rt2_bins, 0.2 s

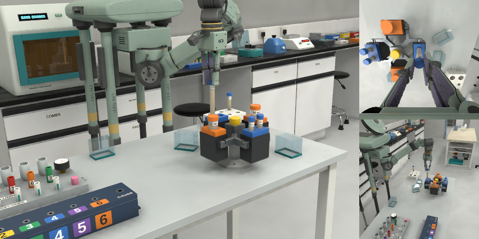R 691 -64 1054, 0 0 -100, -100 1 0, 18. Base. Camera 1645 -842 1302, -79 54 -29, 57 82 -4

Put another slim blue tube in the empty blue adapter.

0 128 128 118 128 129 128 237 128 128 128
